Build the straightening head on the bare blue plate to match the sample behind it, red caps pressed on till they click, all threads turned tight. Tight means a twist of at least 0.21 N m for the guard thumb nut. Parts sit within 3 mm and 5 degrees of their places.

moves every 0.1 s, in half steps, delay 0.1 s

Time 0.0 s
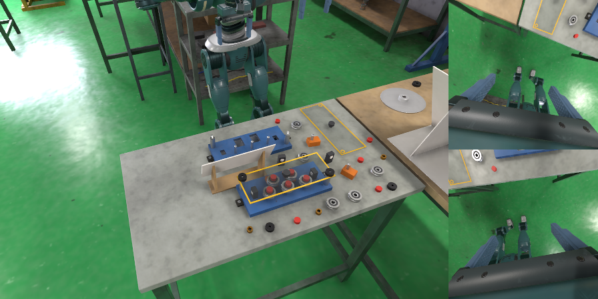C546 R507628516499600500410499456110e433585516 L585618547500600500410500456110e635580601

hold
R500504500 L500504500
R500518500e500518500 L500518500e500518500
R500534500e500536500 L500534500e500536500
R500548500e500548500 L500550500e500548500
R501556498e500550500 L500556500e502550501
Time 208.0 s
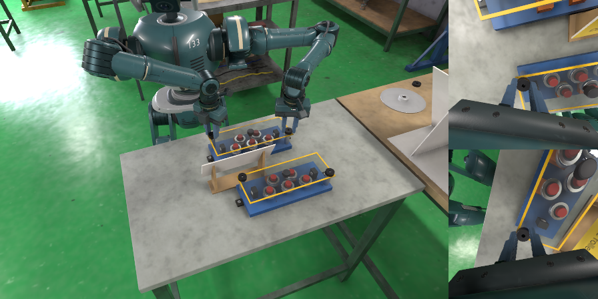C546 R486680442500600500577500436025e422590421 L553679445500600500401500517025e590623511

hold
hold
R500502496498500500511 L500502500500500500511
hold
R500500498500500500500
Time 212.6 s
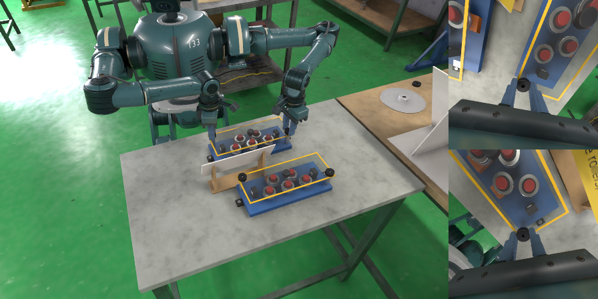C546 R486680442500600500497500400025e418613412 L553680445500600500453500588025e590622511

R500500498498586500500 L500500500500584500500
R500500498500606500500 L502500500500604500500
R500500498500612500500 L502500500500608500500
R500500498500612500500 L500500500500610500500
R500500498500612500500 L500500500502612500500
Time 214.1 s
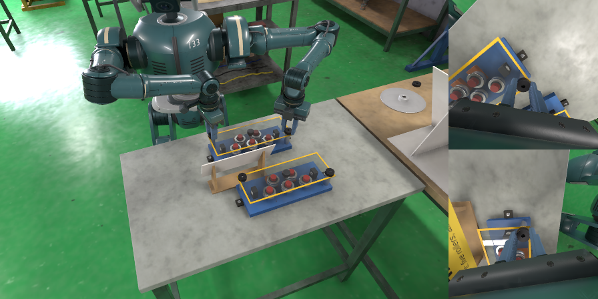C546 R485680442500600500468500595025e419605414 L553680445500600499578500437025e590622511

R502500498500614500500 L500500500502610500500
R502500498500614500500e504476508 L500500500504610500500
R502500498500612500500 L500498500504610500500
R502500498500612500500 L500498500502612500500
R502500496500612500500 L500498500502610502500
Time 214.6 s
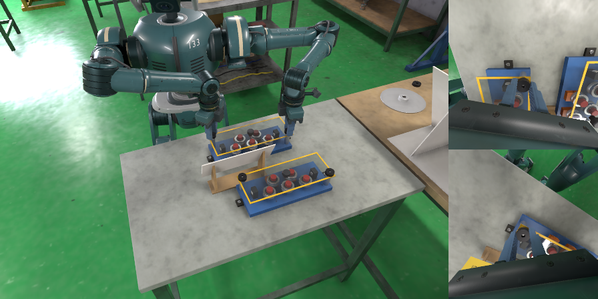C546 R485680442500600500563500578025e420600416 L553680445500600499491499400025e590622511

R502500496500612500500 L500498500504610500500
R502500496500612500500 L500498500504610500500
R502498496500612498500 L500498500502610500500
R502498496500612498500 L500498500502610500500
R502498496500612500500 L500498500502610500500
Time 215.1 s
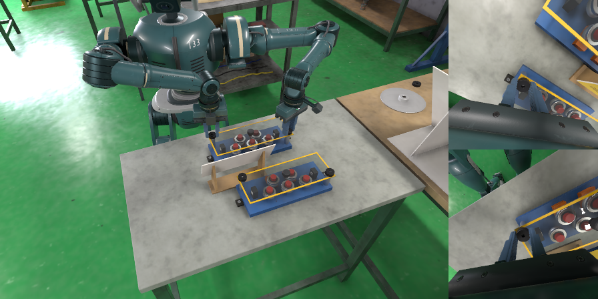C546 R485680442500600500600500500025e421595418 L553680445500600499417499444025e590622511

R502498496500612500500 L500498500502610500500
R502498496500604500500 L500498500502602500500
R502498496498568500500 L500498500502566500500
L500498500502526500500
hold
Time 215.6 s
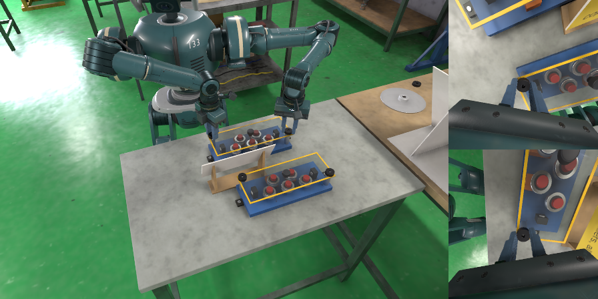C546 R486680442500600500564500423025e423590421 L553680445500600499404500527025e590622511

R500498496500500500500
hold
hold
R500498496500500500511 L500498500502500500511
hold
L500500500
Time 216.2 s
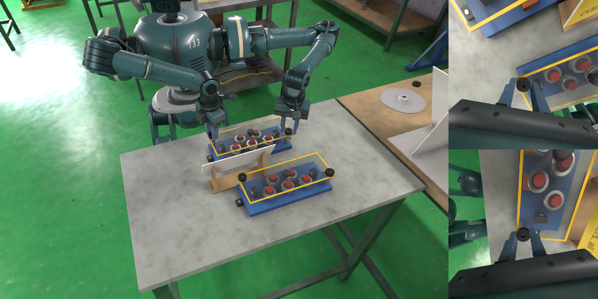C546 R486680442500600500562500421030e423589421 L553680445500600500404500529035e590622511

R500500500500498500500
R502500502500496500500 L500502502500498500500
R500502502500484500500 L500502500500484500500
R500502500500464500500 L500502500500466500500
R500502500500432500500 L500500500500432498500
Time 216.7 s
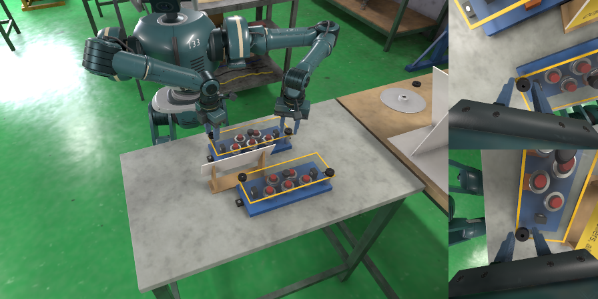C546 R486680442500600500568500426036e423590421 L553680445499600500402499522036e590622511

R500500500500404500500 L500500500500404498500
R500500500500388500500 L500500500498390500500
R500500500500384500500 L500500500498384500500
R500500500500386500500 L500500500498384500500
R500500500500386498500 L500500500500384500500
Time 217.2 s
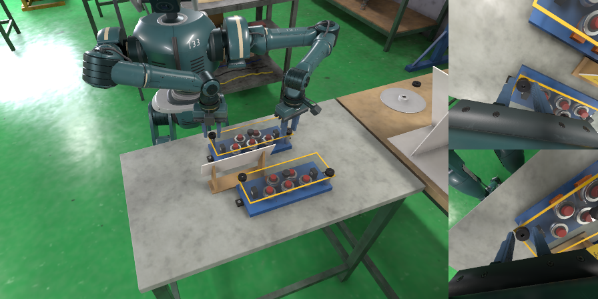C546 R486680442500600500599500516036e420597417 L553680445500600500429500430036e590622511

R500500500500384498500 L500500500500386498500
R500500500500384500500e498516494 L500500500500386498500
R500500500498384500500 L500500500498384500500
R500500500498384500500 L500500500498384500500
R500500502500386500500 L500500500498384498500
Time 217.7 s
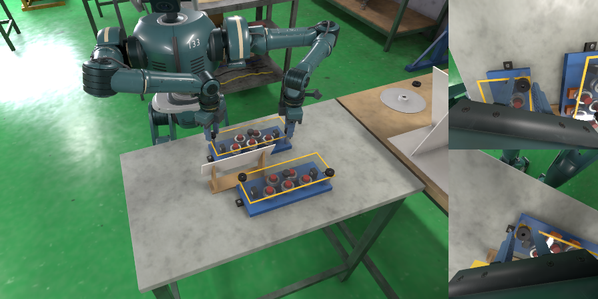C546 R486681442500600500546500589036e419601415 L553680445500600500513500401036e590622511

R500500500500384500500 L500500500500384498500
R500500500500384500500 L500500500498384500500
R500500500500384500500 L500500500498384500500
R500500500500384500500e500510498 L500500500498384500500
R500500500500384500500 L500500500500384500500
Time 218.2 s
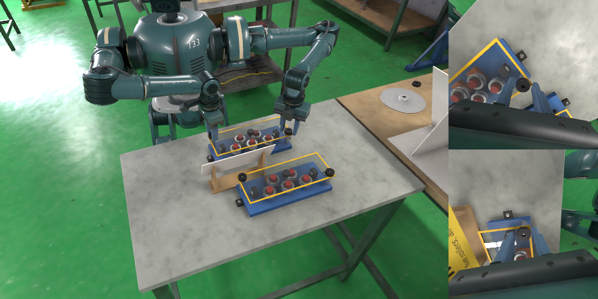C546 R486680442500600500448500585036e419606413 L553680445500600500592500460036e590622511

R500500500500384500500 L500500500500386498500
R500500500500386500500 L500500500500386498500
R500500500500384500500 L500500500498384498500
R500500500500384500500 L500500500498384500500
R500500500500384500500e498508498 L500500500498384500500
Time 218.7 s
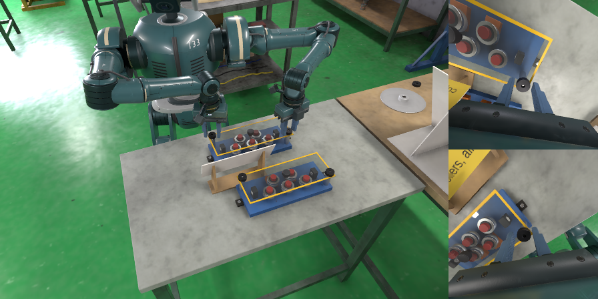C546 R486680442500600500400500499036e418610413 L553680445500600500582500558036e590622511

R500500500500384500500 L500500500500384500500
R500500500500384500500 L500500500500384500500
R500500500500384500500 L500500500500384498500
R500500500500386500500 L500500500500384498500
R500500500500394500500e500500500 L500500500498392500500
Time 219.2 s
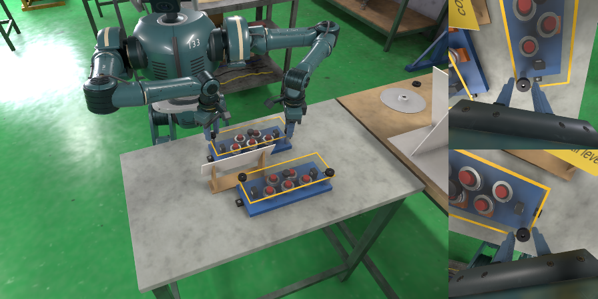C546 R486680442500600500450500414036e417613412 L553680445500600500492500600036e590622511

R500500500500430500500 L500500500498430500500
hold
hold
R500500500498500500483 L500500500500500500483
hold
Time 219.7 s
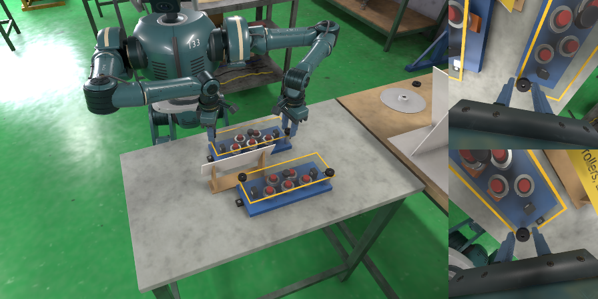C546 R486680442500600500488500401036e418613412 L553680445500600500453500588033e590622511

R500500500500500500500
hold
hold
hold
R500500498500508500500 L500500500500508500490
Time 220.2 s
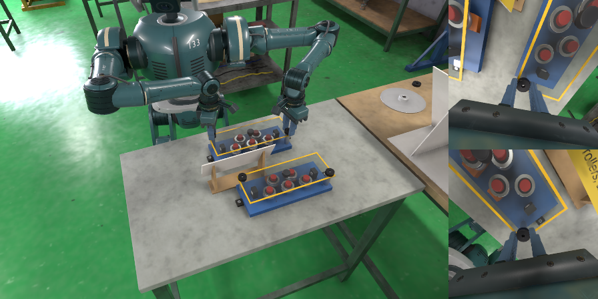C546 R486680442500600500488500401025e418613412 L553680445500600500453500588025e590622511

R500500498500544500500 L500500500502544500500
R500500498500584500500 L500500500502584500500
R500500498500604500490 L500500500502604500500
R500500498500610500500 L500500500502610500500
R500500498500610502500 L500500500502610500500
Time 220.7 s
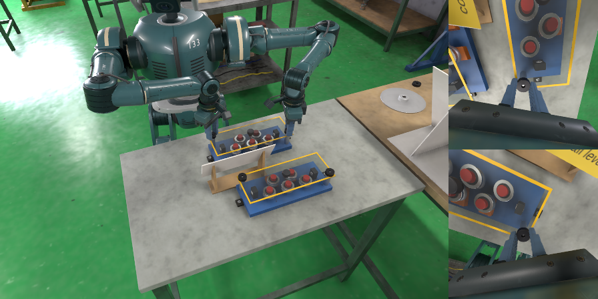C546 R486680442500600500436500424025e418612412 L553680445500600499509501600025e590622511

R500500500500610502500 L500500500502610500500
R500500500500610500500 L500500500504610500500
R500500500500610500500 L500500500504610500500
R500500500500610500500 L500500500504610500500
R502500500500612500500 L500500500502612500500
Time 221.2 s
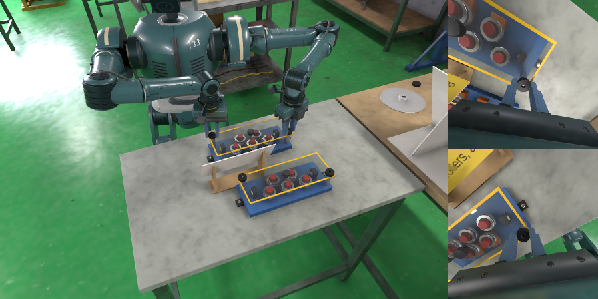C546 R485681442500600500401500511025e418610413 L553680445500600500588500548025e590622511

R502500500500610500500 L500498500502612500500
R502500500500608500500 L500498500502610500500
R502500500500610500500e506480506 L500498500502610500500
R502500500500612500500 L500498500502610500500
R504500498500610500500 L502498500502610500500
